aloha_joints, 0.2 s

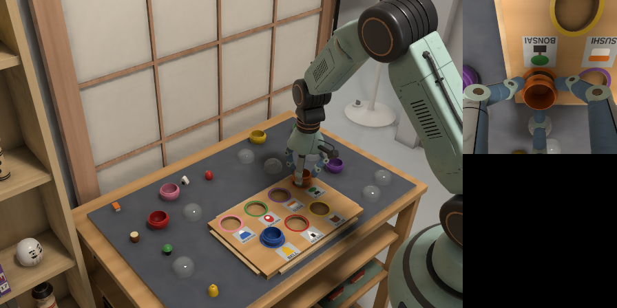R joints 95 33 111 18 38 -81, -72 -468 57, 0 0 -100, 87 -49 0, 46, tips 0 -31 146, 26 15 146, -27 15 146. Torso joints 160. Base. Camera 727 209 861, -51 -63 -58, -78 63 0
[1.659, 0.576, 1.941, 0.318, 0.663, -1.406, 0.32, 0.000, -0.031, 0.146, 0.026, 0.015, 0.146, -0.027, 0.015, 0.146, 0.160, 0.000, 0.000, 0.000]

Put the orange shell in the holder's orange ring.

[1.654, 0.596, 1.947, 0.330, 0.637, -1.415, 0.22, 0.000, -0.024, 0.144, 0.016, 0.009, 0.143, -0.017, 0.010, 0.143, 0.160, 0.000, 0.000, 0.000]
